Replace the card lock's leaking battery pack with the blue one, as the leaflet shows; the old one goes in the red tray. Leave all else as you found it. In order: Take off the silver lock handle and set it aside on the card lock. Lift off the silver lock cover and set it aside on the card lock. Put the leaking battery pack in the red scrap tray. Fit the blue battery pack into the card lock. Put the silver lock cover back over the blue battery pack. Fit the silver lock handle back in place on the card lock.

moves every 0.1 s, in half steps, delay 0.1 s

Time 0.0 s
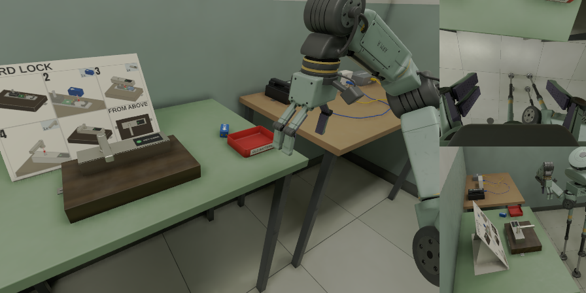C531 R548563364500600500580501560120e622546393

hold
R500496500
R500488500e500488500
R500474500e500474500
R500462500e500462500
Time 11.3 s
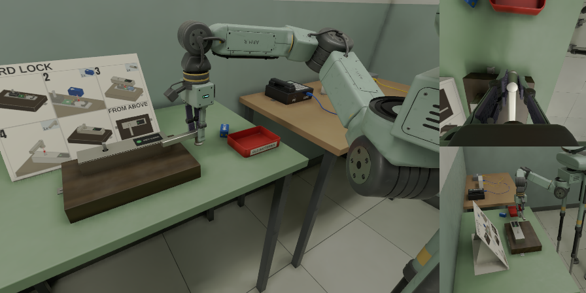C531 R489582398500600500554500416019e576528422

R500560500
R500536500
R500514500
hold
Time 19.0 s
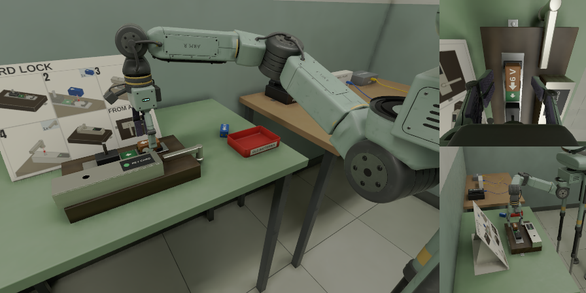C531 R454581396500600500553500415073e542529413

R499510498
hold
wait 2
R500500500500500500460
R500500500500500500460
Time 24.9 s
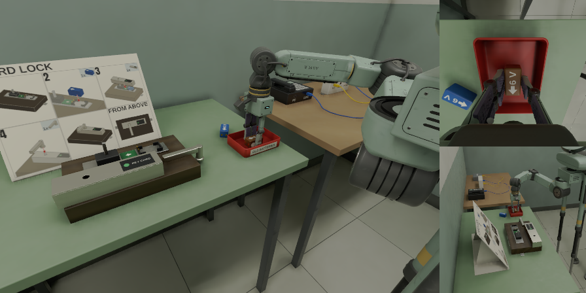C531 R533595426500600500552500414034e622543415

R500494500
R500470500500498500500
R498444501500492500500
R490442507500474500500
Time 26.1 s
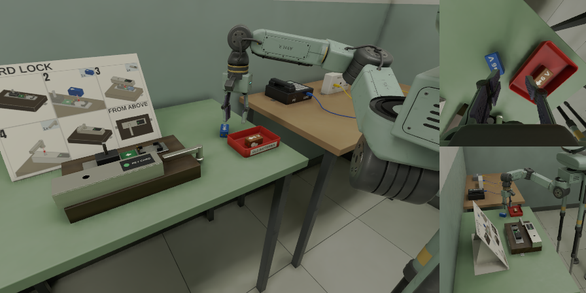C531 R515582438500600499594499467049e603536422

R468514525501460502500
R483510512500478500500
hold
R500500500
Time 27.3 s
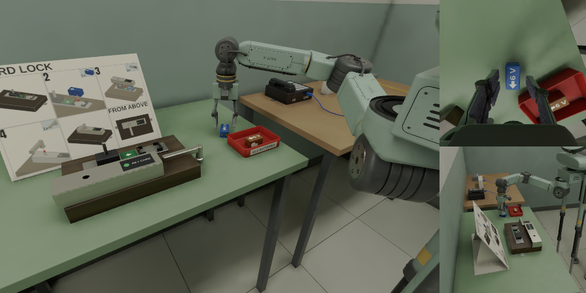C531 R508594445500600500600500492052e596544425

hold
hold
hold
hold
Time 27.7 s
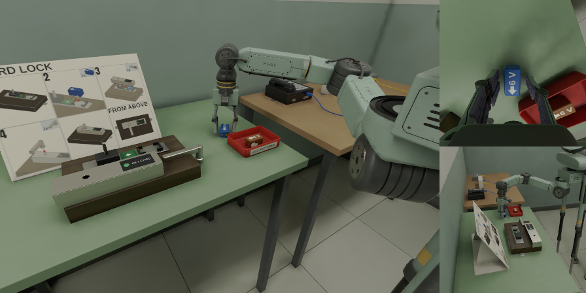C531 R509596445500600500600500492052e596545425

R500500500500500500460
R500500500500500500460
R500500500500500500460
R500500500500500500460
R500500500500500500460
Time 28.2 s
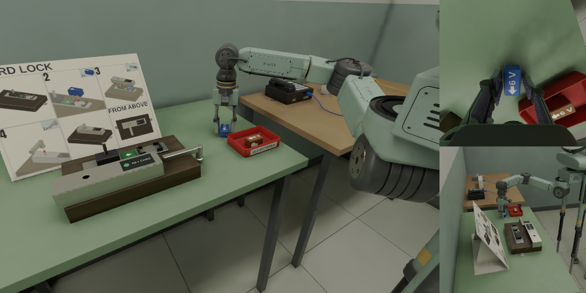C531 R509596445500600500600500492037e596545425

hold
hold
hold
R498482499500504500500
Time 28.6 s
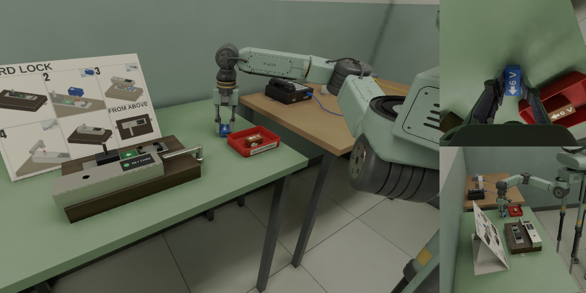C531 R509596445500600500600500492030e596545425

R495448497500512500500
R483424486500522500500
R465418469500530500500
R445432450500534500500
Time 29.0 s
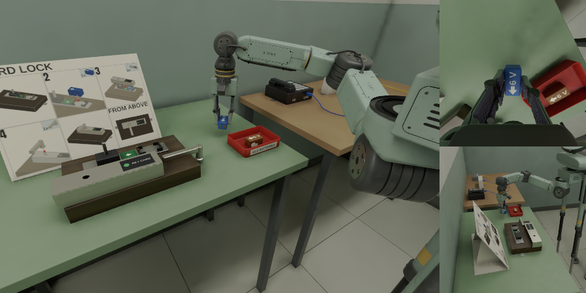C531 R506585443500600500598500481030e595540424

R428450436500536500500
R422466430500534500500
R419474427500534500500
R416482425498534501500
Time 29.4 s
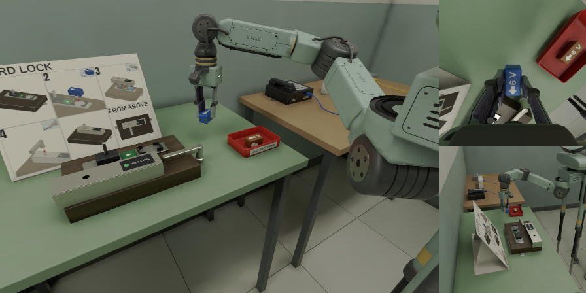C531 R491575429500600500590500456030e581531423

R416490425500534500500
R416496423501534502500
R413498422501534502500
R416498425501534502500
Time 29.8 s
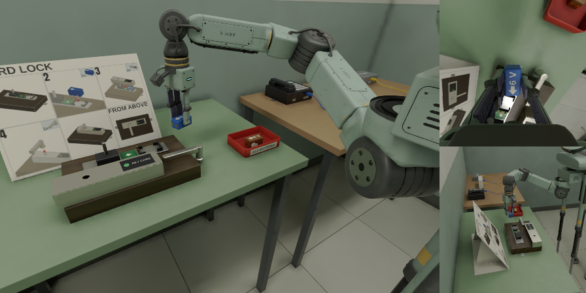C531 R470573411501600500574500433030e559526419

R416500425500534500500
R431510438500532500500
R448526453501528502500
R471530475499520502500
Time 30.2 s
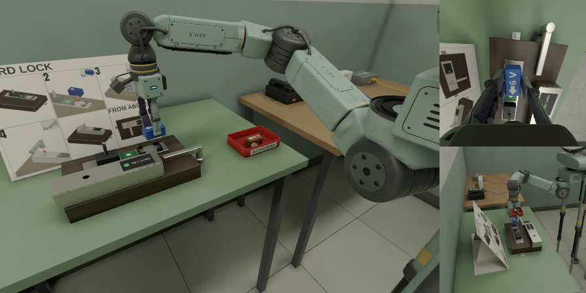C531 R456575398501600500558500418030e545524413

R489516493499510502500
hold
hold
R502500499
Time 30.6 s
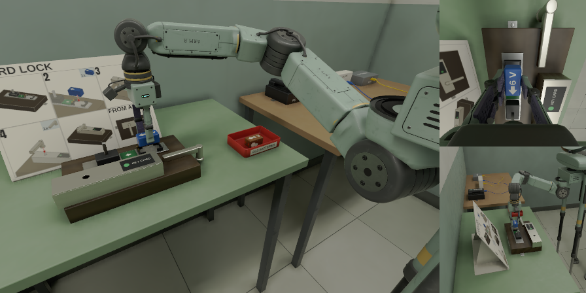C531 R454578396500600500552500415030e542526413

hold
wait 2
R498510501
R498522501
R498526501
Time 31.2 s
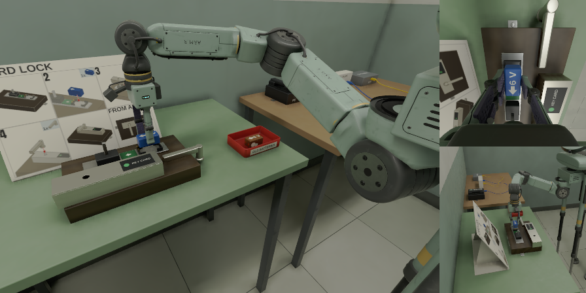C531 R454579396500600500552500415030e542526413

R500524500
R500522500
R500522500
R500518500
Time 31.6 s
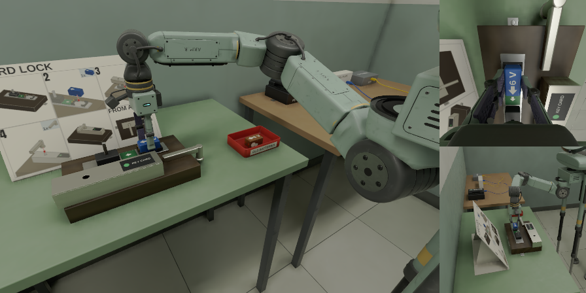C531 R454584396500600500552500415030e542529414

R500512500
R500506500
R500502500
R500500500
hold
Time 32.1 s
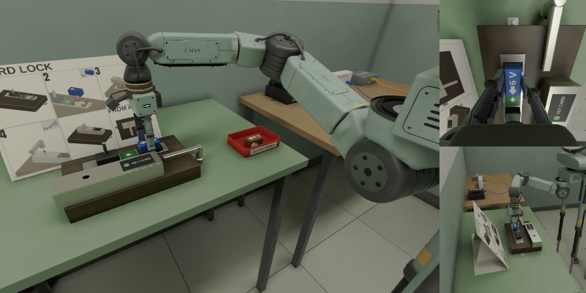C531 R454584396500600500552500415030e542528414

hold
R500500500500500500540
R500498500500500500540
R500498500500500500540
R500494500500500500540
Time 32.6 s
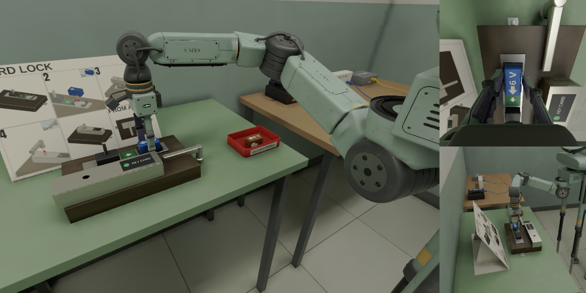C531 R454584396500600500552500415041e542528414

R499472498500500500533
R498448492
R491442469
R480452441
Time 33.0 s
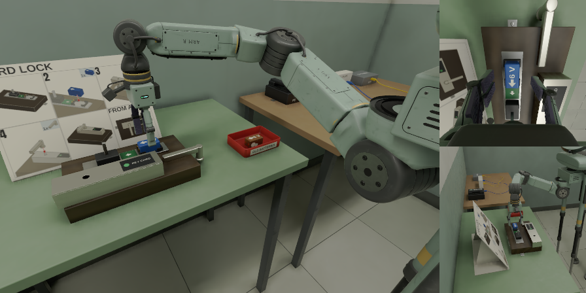C531 R453576395500600500552500415075e542526412

R471474421
R470494409
R468502403e446508468
R469502407e445522471
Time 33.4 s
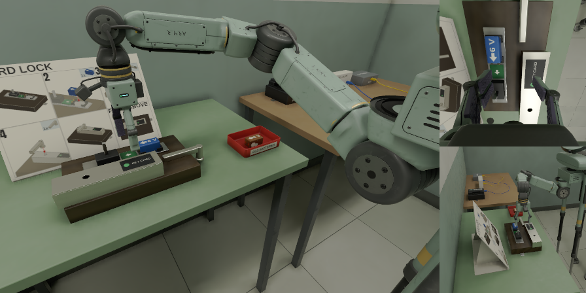C531 R447572377500600501552500415078e534522406

R472504416
R478504436
R488500466
R496500489498500501500
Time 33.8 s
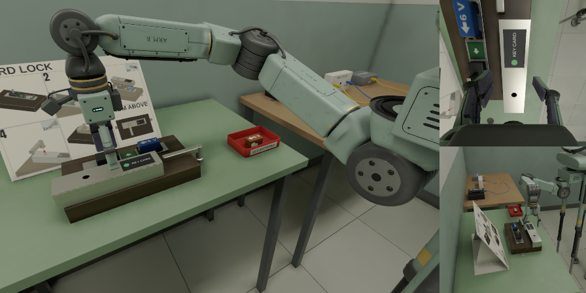C531 R442572361500600501552500415078e523525399

hold
R500500500
hold
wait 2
R500520500500500500503
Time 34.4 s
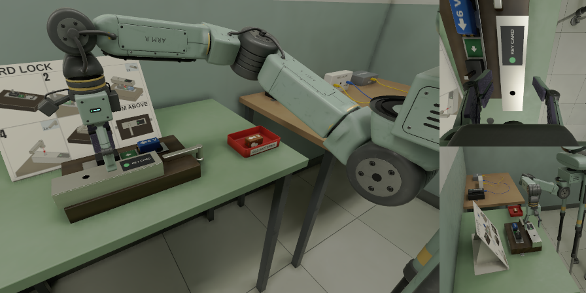C531 R442572361500600500552500415078e523525399

R499540498
R498548501
R498546501
R500542500
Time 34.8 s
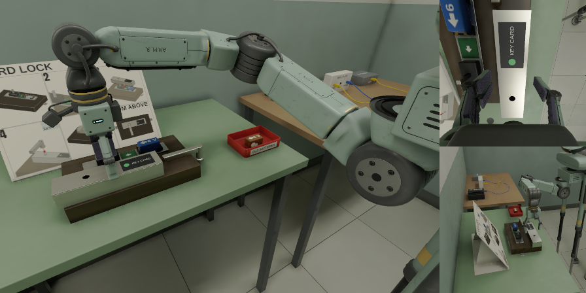C531 R442579361500600500552500415081e522528400

R500536500
R501522502
hold
hold
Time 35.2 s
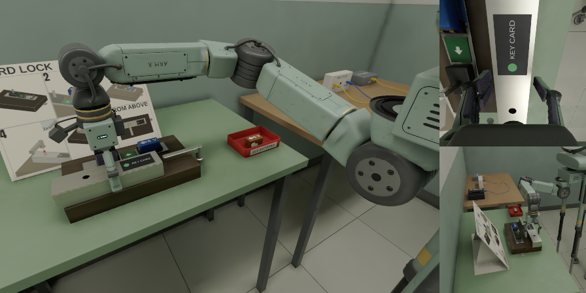C531 R442586361500600500552500415081e522531401

hold
R500500500
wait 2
R500500500500500500460
R500500500500500500460
R500500500500500500460
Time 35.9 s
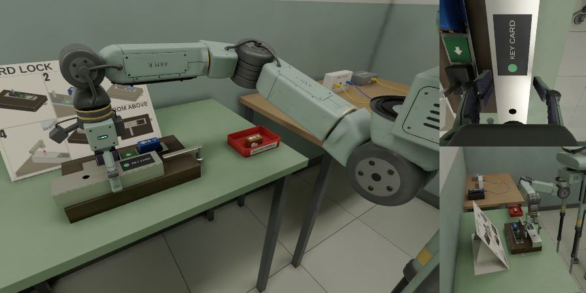C531 R442586361500600500552500415077e522531401

R500500500500500500460
R500500500500500500460
R500500500500500500460
R500500500500500500490
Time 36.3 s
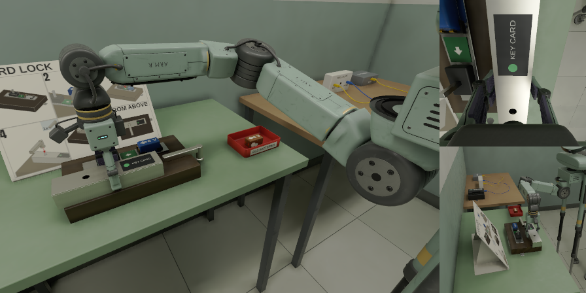C531 R442586361500600500552500415058e522531401

R500500500500500500490
R500486500500500500490
R500462500
R501436502
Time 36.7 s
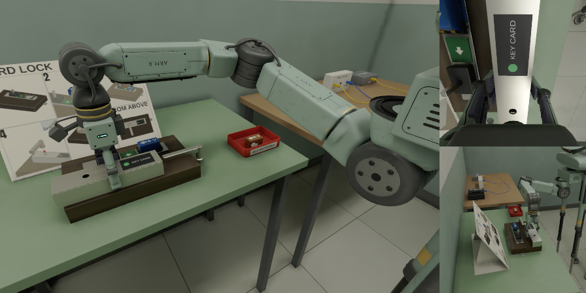C531 R442584361500600500552500415057e522531401

R500422508
R500426527
R499446552
R498466574
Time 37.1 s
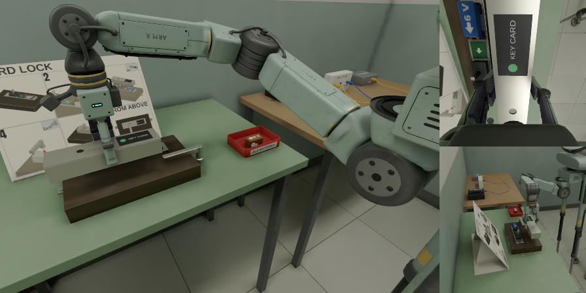C531 R442569365500600500552500415057e523525399

R497484585
R498504582
R499520578
R499534557
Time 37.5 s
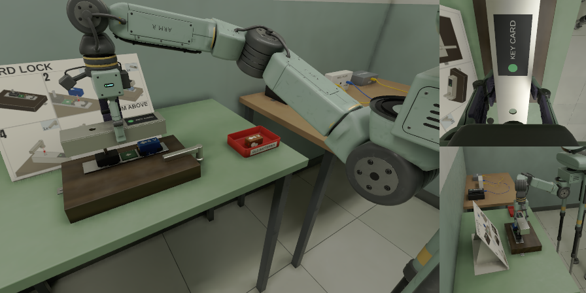C531 R441567382500600499552499415057e527525402

R498544528
R500538506
R500518500
hold
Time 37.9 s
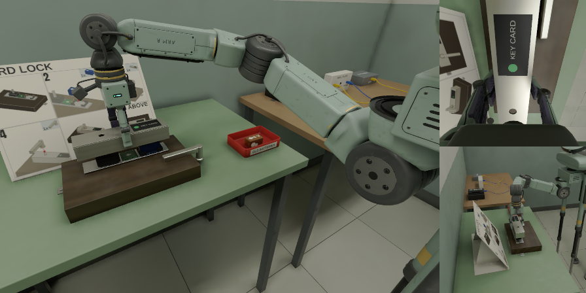C531 R441575388500600500552500415057e528529405

hold
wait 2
R500514500
R501530502
R501540502
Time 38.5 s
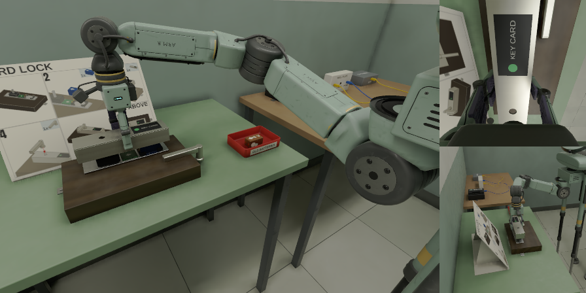C531 R441578388500600500552500415057e528529406

R501538502
R500532500
R502524499
R502514499
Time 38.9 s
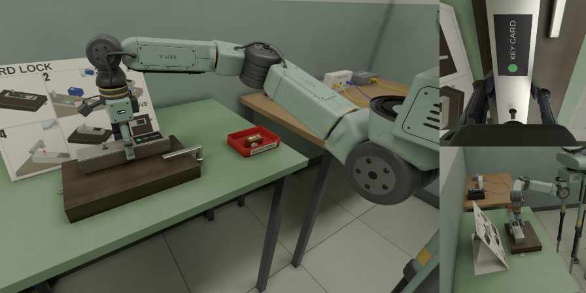C531 R441586388500600500552500415057e529533407

R500504500
hold
hold
R500504500500500500515
R500502500
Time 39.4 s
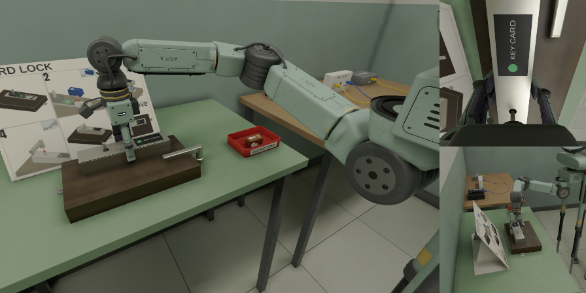C531 R441586388500600500552500415057e529534408

hold
R500492500
R500466500
R504436499
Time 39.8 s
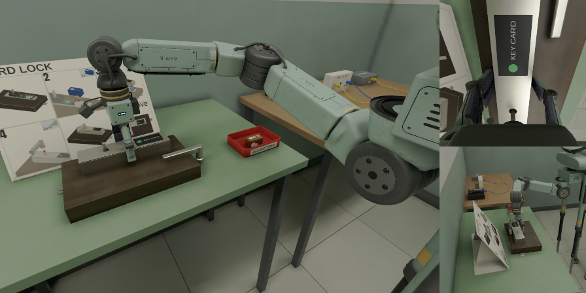C531 R441585388500600500552500415073e529534408

R522422504
R547428511
R579458518
R601484521
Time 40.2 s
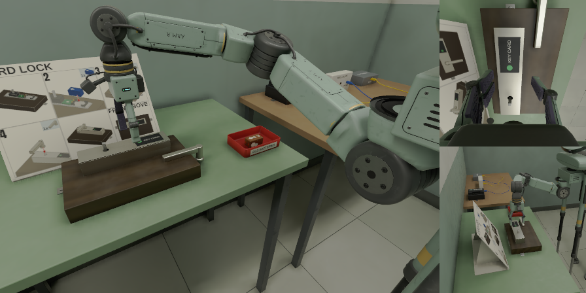C531 R448570390499600500552500415073e533527408

R608502523
R608510523
R608518523
R603524523
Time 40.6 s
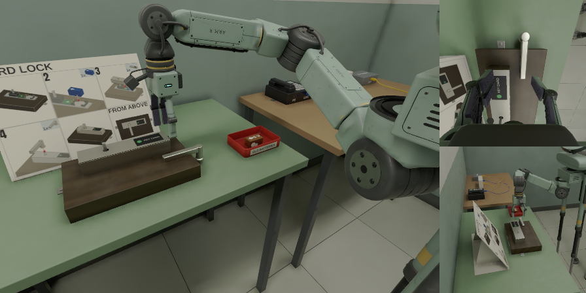C531 R471571395499600500552501415073e555524417

R589526519
R571526514
R540516509
hold
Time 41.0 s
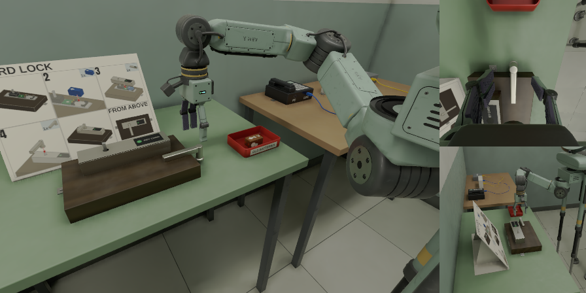C531 R489576398499600500552501415073e574527422

hold
hold
hold
R499522498500500500469
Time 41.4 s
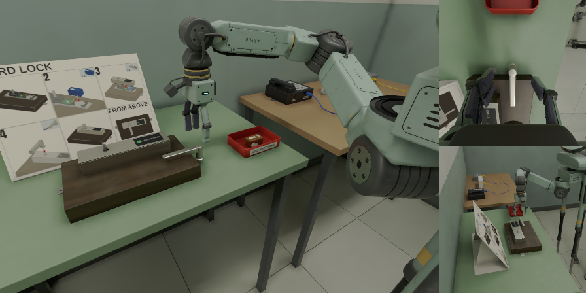C531 R489576398500600500552500415073e576527422

R499544498
R500552500
R500548500
R500544500
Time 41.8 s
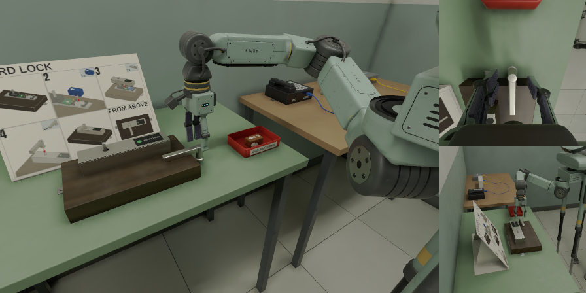C531 R489585398500600500552500415052e576531423

R500538500
R500522500
hold
R500500500
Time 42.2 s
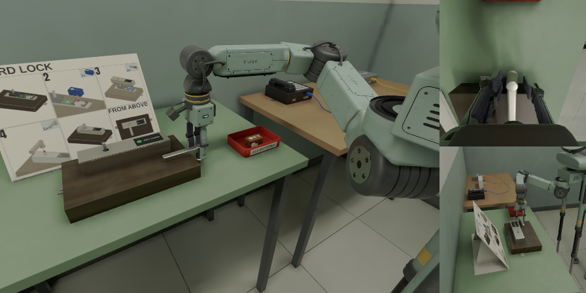C531 R489591398500600500552500415042e576534424

hold
hold
R500500500500500500460
R500500500500500500460
R500500500500500500460
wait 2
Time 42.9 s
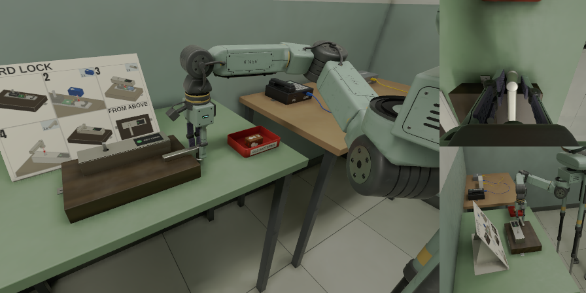C531 R489591398500600500552500415024e576534424

hold
hold
hold
R500482500500498500500
